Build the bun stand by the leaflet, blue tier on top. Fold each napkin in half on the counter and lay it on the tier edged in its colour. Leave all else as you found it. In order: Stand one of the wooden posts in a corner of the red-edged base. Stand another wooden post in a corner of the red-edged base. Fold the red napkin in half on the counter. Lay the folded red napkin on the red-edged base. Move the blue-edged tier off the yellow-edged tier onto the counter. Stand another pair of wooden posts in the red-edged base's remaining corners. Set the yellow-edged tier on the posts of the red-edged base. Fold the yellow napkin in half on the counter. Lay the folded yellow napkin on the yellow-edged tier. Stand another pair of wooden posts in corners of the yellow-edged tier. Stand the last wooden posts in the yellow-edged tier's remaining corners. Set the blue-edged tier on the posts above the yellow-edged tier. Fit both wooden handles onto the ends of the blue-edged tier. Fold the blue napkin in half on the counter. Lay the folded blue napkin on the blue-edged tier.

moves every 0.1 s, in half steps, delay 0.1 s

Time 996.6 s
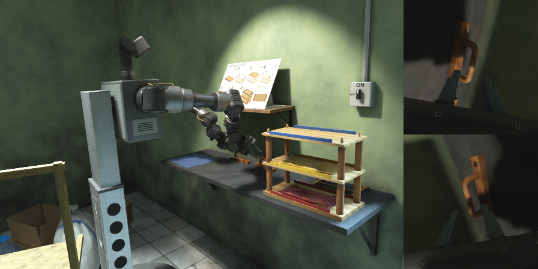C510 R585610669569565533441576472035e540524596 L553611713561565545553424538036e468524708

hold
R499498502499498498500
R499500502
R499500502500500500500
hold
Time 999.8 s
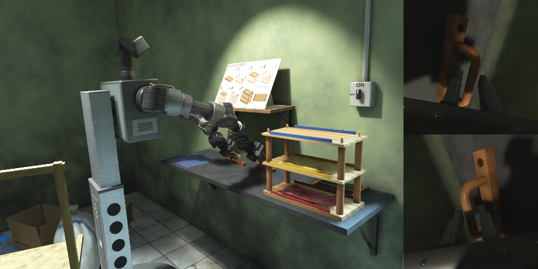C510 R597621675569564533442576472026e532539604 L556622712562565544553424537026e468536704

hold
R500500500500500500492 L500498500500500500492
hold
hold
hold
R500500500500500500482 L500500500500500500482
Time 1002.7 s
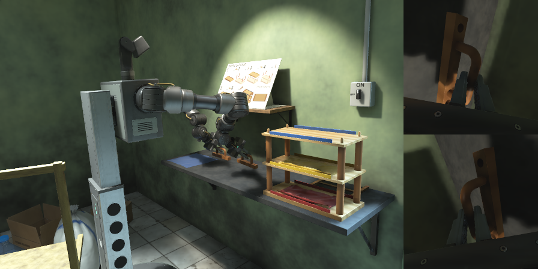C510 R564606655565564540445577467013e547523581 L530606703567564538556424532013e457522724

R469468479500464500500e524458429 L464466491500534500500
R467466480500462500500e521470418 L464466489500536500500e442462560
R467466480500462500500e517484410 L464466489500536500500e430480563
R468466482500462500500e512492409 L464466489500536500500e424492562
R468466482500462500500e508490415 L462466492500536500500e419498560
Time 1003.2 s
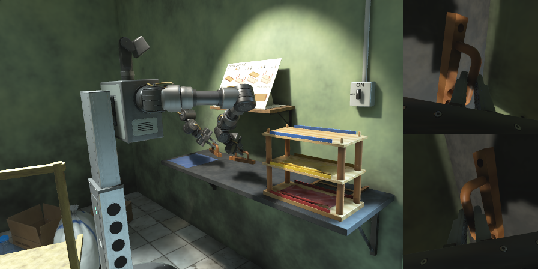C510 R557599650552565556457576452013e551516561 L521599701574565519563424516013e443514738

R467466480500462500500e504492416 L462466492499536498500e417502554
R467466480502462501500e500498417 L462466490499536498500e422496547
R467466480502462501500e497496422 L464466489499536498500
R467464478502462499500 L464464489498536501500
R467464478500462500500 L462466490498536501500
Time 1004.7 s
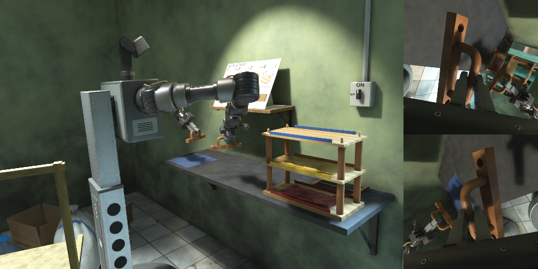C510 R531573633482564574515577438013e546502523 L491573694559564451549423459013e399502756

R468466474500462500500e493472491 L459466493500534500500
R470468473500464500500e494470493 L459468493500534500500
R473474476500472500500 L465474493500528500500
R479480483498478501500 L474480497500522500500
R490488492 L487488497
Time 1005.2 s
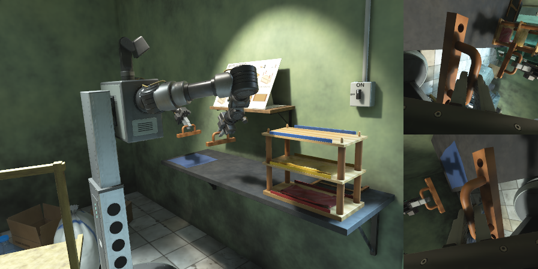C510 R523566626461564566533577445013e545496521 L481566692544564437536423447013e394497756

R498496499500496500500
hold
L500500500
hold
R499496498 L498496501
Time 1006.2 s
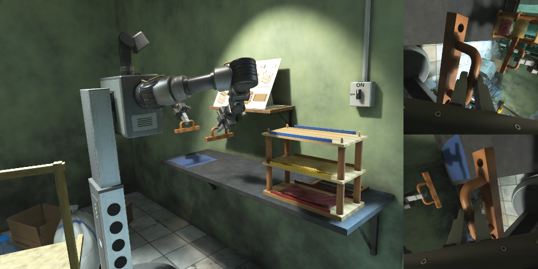C510 R523557626459564565534577446013e545488521 L480557692541564435534423446013e394489755

R498446501e500452500 L500446500e498452499
R498452501e500454500 L500452500e498454501
R500456500e500456500 L500456500e500456500
R502456499e500456500 L500456500e500456500
R499456498e500456500 L500456500e500456500
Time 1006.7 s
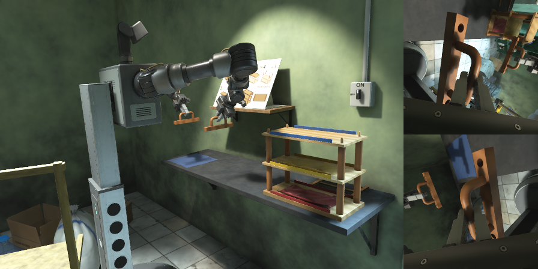C510 R523544626459564565535577446013e545476521 L480544692541564435534423446013e394477755

R499454498e500454500 L500454500e500454500
R498454501e501454502 L498454501e500454500
R500454500e501454502 L498454499e500452500
R500458500e501456504 L499460498e502456499
R500470500e501462504 L500468500e504462501
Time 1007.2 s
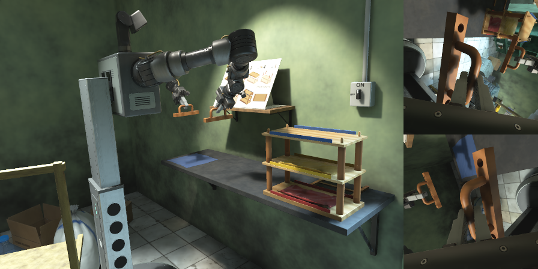C510 R523533626459564565535577446013e545465521 L480533692541564435534423446013e394465755

R500484500 L500484500
hold
hold
hold
hold
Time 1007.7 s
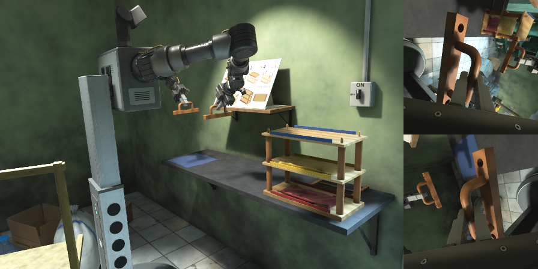C510 R523531626459564565534577446013e545462521 L480531692541564435534423446013e394462755

hold
B500500502
B500500507
B500500515
B500500522
R497500503500498500500 B500500528
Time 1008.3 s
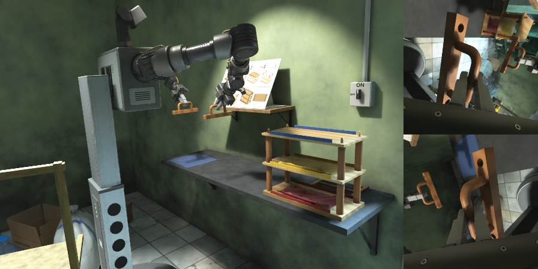C510 R522531629457564564536577447013e548462527 L478531694543564437536423447013e388462755

L497500503 B500500534
B500500541
R500498500 L498498501500498500500 B500500547
L498498501 B500500552
B500500556
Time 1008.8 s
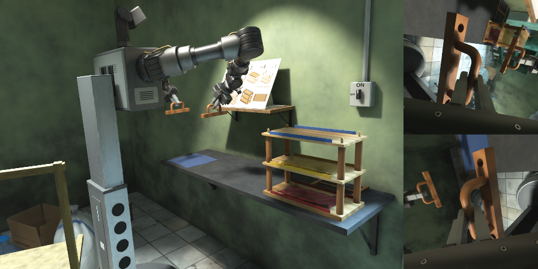C510 R516531646448564556544577453013e557462550 L463531703552564444544423453013e364463750

R498498501 B500500563
B500500567
B500500570
B500500575
R498500501 B500500578
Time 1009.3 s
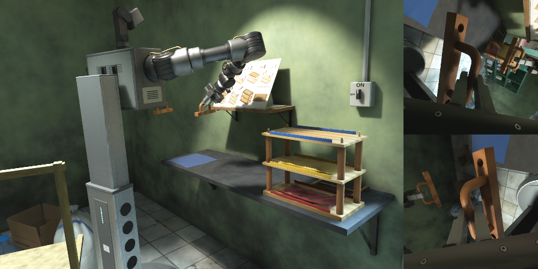C510 R499531673435564540555577466013e564462588 L433531715565564460555423466013e327463735

L498498499 B500500581
B500500582
B500500585
B500500586
R499498498 L499500498 B500500588
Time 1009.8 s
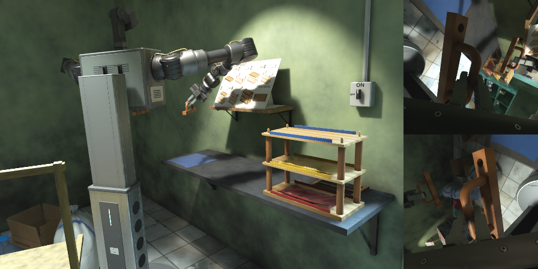C510 R475531696426564521562577482013e560462637 L400531717574564479562423482013e290463704

B500500588
B500500587
B500500586
B500500586
B500500584
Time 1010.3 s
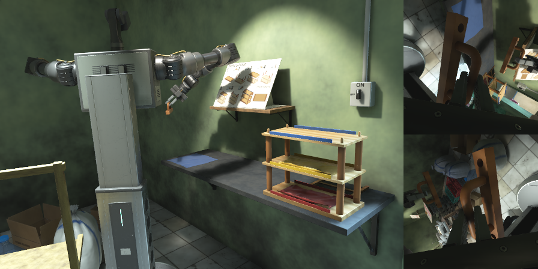C510 R440531712423564496564577503013e539462683 L362531709577564504564423503013e262463662

B500500582
B500500578
B500500574
B500500571
B500500568
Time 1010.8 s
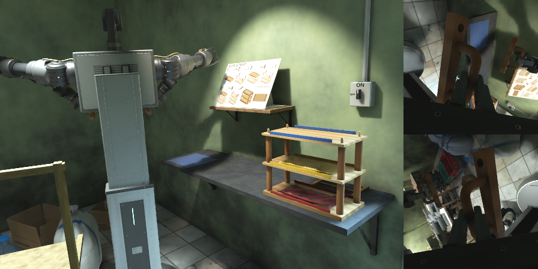C510 R406531717428564475561577521013e510462717 L332531691572564525561423521013e250463618

B500500561
B500500557
B500500552
L502498501 B500500546
R504500501 B500500541
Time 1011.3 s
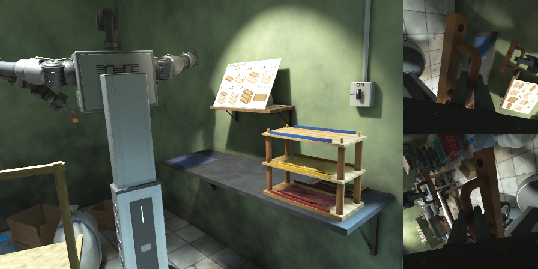C510 R380531714435564460555577534013e483462736 L314531673565564540555423534013e249463586

B500500534
B500500529
B500500522
B500500515
R502498501 L502500501 B500500508
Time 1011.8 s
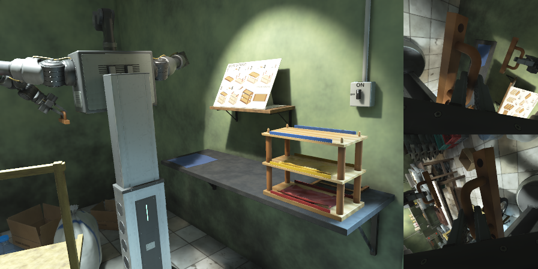C510 R368531711440564453551577540013e470462743 L306531662560564547551423540013e251463570

B499500502
B495500500
B488500499
B480500500
B474500500
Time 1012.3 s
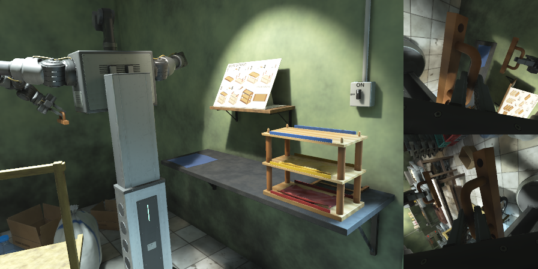C510 R370531708440564452550577540013e472462739 L308532659560564547550423540013e254463566

B467500500
B461500500
B455500500
B451500500
B445500500
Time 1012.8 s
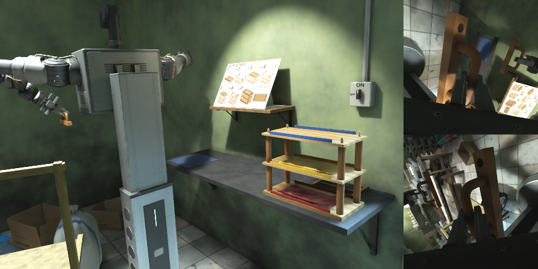C510 R383531691440564452550577540013e485462722 L322531642560564548550423540013e267463549

R503498495 B441500500
B437500500
B433500500
B430500500
B429500500
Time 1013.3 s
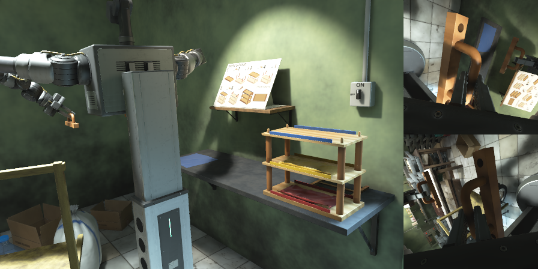C510 R402531666440564452550577540013e506462696 L341531618560564548550423540013e288463523

B427500500
B426500500
B425500500
B426500500
B427500500
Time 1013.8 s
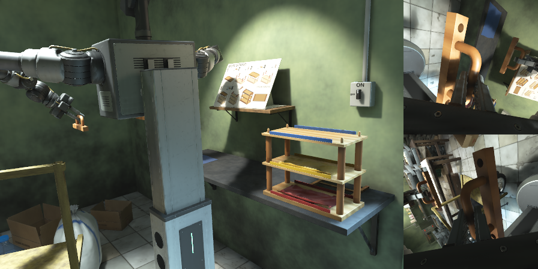C510 R427531636440564452550577540013e531462665 L365531587560564548550423540013e313463492

B429500500
B432500500
B435500500
B438500500
B442500500
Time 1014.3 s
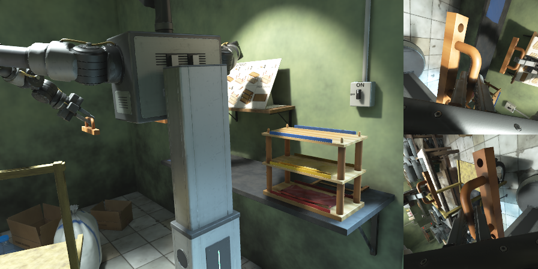C510 R450531607440564452550577540013e553462637 L388531558560564548550423540013e335463464

B447500500
B452500500
B457501500
B464501500
B470500501
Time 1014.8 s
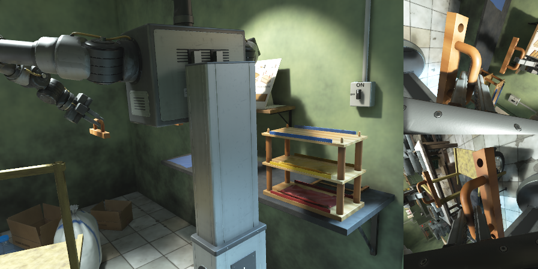C510 R467531586440564453550577540013e569462617 L405531538560564548551423540013e350463445

B476500502
B483500501
B490500500
B496500499
B500500495
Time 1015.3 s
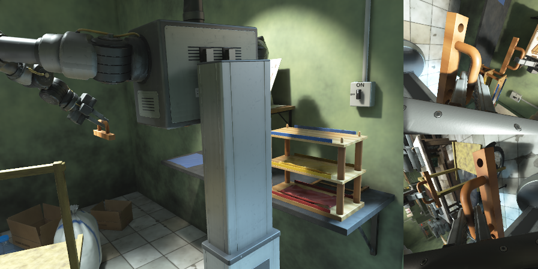C510 R472531578440564452550577540013e573462611 L410531529560564548550423540013e356463438

B501500489
B500500482
L502498499500502500500 B500500475
R506498498500502500500 B500500469
L504498501 B500500463
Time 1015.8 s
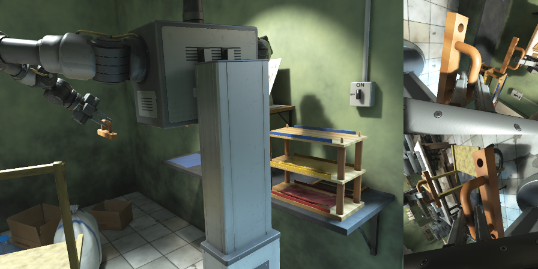C510 R478531581437564456553577537013e584462606 L414531536563564544553423537013e354463449

B500500457
B500500451
B500500447
B500500442
R503498497 B500500436
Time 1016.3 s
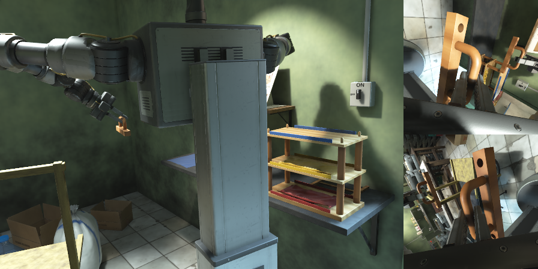C510 R499531585431564468559577527013e608462591 L428531552570564532558423527013e354462479

B500500431
B500500429
L502500501 B500500424
B500500421
B500500418
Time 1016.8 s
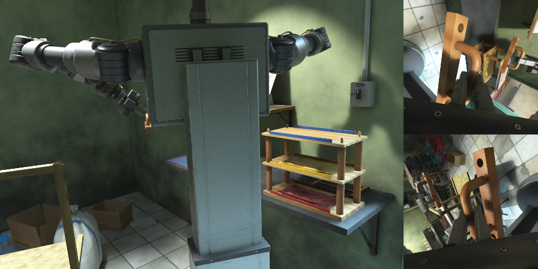C510 R531531584425564487563577511013e638462560 L453531571576564513563423511013e363463521

B500500416
B500500414
B500500415
R501500498 B500500414
B500500412
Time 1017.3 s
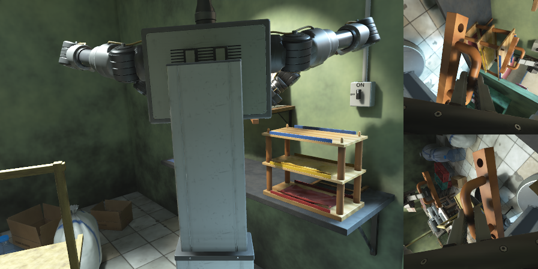C510 R566531572424564511564577490013e661462515 L489531583576564489564423491013e387463564

B500500414
B500500415
B500500415
R500498500 B500500418
B500500420
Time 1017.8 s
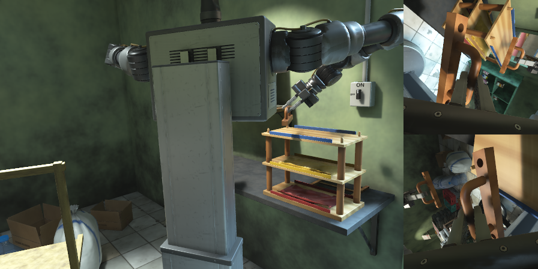C510 R597531549431564534557577471013e669462466 L526531585568564466557423471013e424463598

B500500424
B500500427
B500500430
B500500436
B500500439
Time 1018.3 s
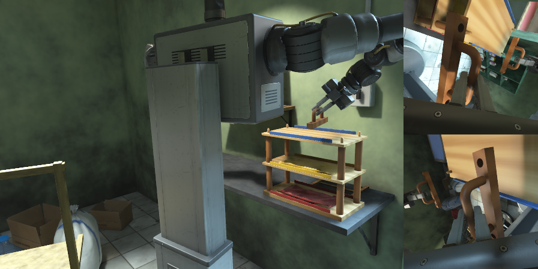C510 R616531523443564551547577457013e664462425 L558531576557564449548423457013e461463616

B500500444
L496498501 B500500450
B500500456
B500500462
R497498503 L498500501 B500500468
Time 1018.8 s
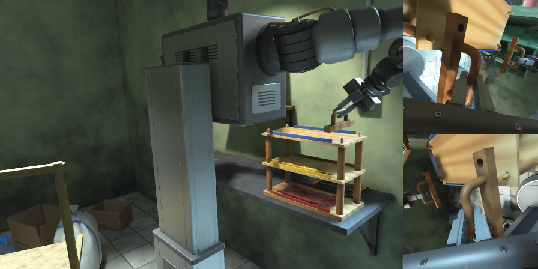C510 R625531501455564562538577448013e654462398 L579531564545564438538423448013e489462622

B500500474
B500500481
B500500488
R499500502 L497500503
hold
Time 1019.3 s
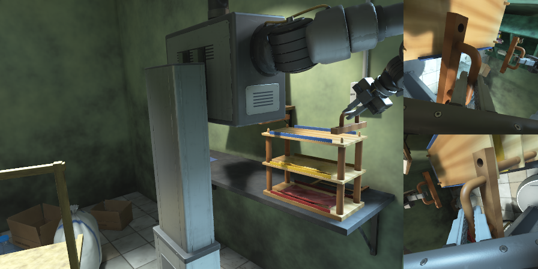C510 R627531494459564564534577446013e649462390 L585531560541564436535423446013e498463624

hold
hold
hold
hold
R504500507 L504500505
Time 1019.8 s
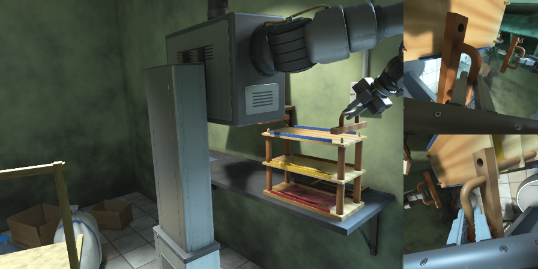C510 R627531495459564564535577446013e650462390 L584531561541564436535423446013e498463624

R509502516500498500500 L506502515500498500500
R514504529 L509504525
R520506536500496500500 L513506532500496500500
R521506540500496500500 L513506534500496500500
R524504541 L516504535500496500500
